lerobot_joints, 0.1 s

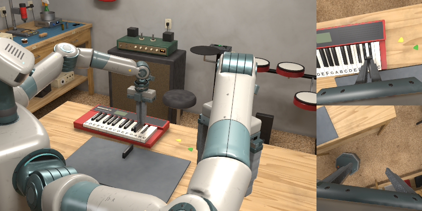R joints 165 72 -128 110 -58 115 -142, 388 -480 1272, 0 0 -100, 0 -100 0, 128. L joints 104 33 -119 69 -70 75 57, 736 309 959, -1 -1 -100, 46 -89 0, 11. Torso joints 710. Base. Camera -162 -900 1776, 57 69 -44, 78 -63 2
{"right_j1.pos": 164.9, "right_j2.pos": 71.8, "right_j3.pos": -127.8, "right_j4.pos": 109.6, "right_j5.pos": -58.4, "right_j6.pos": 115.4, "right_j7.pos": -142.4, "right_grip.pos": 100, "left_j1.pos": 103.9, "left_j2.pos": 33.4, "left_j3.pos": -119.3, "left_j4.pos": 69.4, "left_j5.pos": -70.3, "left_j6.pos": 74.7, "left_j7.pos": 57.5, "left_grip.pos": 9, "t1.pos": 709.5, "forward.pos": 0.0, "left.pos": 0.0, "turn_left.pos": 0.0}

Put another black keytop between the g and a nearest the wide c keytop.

{"right_j1.pos": 164.9, "right_j2.pos": 71.8, "right_j3.pos": -127.8, "right_j4.pos": 109.7, "right_j5.pos": -58.4, "right_j6.pos": 115.4, "right_j7.pos": -142.3, "right_grip.pos": 100, "left_j1.pos": 100.6, "left_j2.pos": 31.0, "left_j3.pos": -118.1, "left_j4.pos": 56.9, "left_j5.pos": -69.6, "left_j6.pos": 76.2, "left_j7.pos": 47.6, "left_grip.pos": 0, "t1.pos": 709.6, "forward.pos": 0.0, "left.pos": 0.1, "turn_left.pos": 0.0}
